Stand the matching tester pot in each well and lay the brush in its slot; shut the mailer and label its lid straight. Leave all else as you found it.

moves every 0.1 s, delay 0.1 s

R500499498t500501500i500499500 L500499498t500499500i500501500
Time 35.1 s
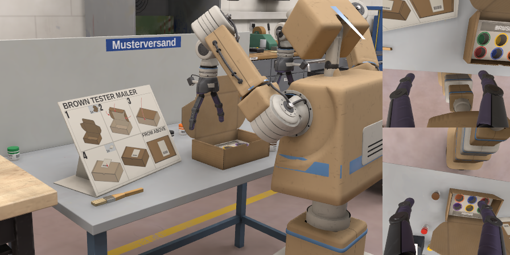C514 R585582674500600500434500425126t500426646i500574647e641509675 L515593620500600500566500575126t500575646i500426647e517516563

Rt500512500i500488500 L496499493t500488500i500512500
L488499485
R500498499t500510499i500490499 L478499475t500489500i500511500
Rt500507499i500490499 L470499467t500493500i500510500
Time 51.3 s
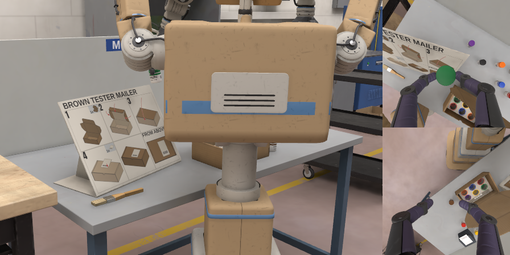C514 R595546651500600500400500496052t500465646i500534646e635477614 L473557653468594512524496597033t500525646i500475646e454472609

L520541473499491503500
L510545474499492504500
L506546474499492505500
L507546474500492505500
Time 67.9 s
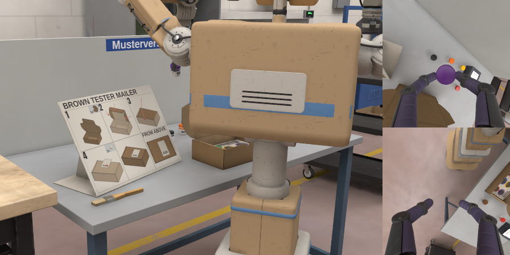C514 R643546631500600500405500531052t500465646i500534646e668477583 L489556703488587547518455587033t500525646i500475646e453491644

L543480473500498489500e514478489
L545487472494497488500e517482495
L547491472490497488500e520486500
L547493473488496488500
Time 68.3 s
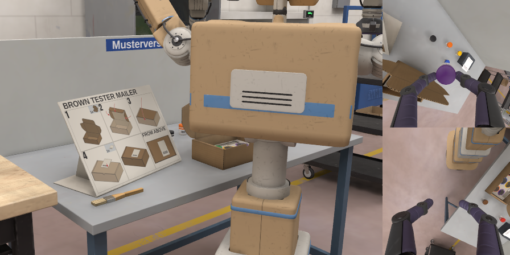C514 R643546631500600500405500531052t500465646i500534646e668477583 L508549692500588547508453588033t500525646i500475646e458482639

L548495475489494489500
L549497476491494491500
L550502477493494494500
L552507478495493495500e543492509
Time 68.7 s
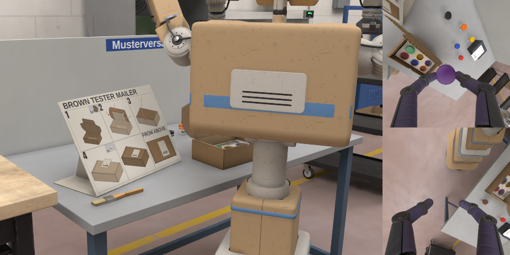C514 R643546631500600500405500531052t500465646i500534646e668477583 L529548682509593535494465594033t500525646i500475646e469478641

L549517481496492497500e548495510
L543526485497493500500
L534537491497495502500
L526545496496496504500
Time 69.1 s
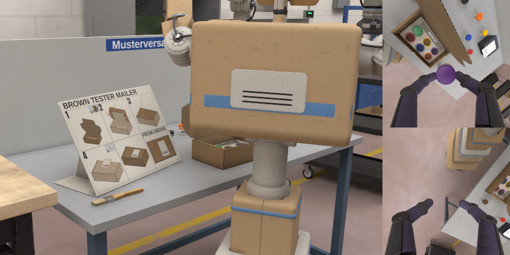C514 R643546631500600500405500531052t500465646i500534646e668477583 L549557675506595531484470594033t500525646i500475646e490475646

L515549501494499506500
L508551504492501507500
L501551507490503508500
L497552510487505509500
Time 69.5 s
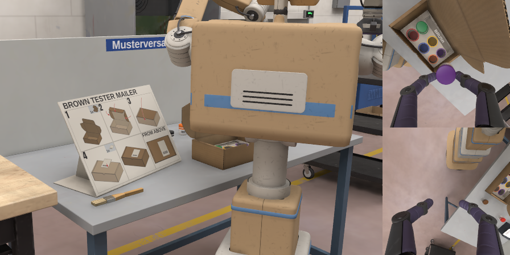C514 R643546631500600500405500531052t500465646i500534646e668477583 L555580676495598521485479597033t500525646i500475646e508486655

L493549512486506508500
L492546511487506507500
L493540507491505505500
L496535504496503502500e509534510
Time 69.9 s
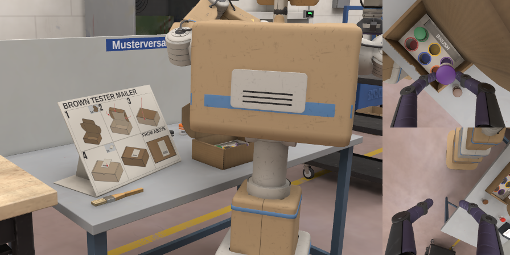C514 R643546631500600500405500531052t500465646i500534646e668477583 L552601681484599501494498600033t500525646i500475646e518502662

L497530501
L498526499
L499515499
hold
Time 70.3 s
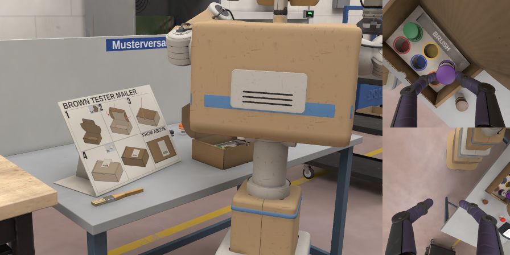C514 R643546631500600500405500531052t500465646i500534646e668477583 L552614681483598499496500600033t500525646i500475646e520514666

hold
hold
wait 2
R499499499 L497499500
L496499500
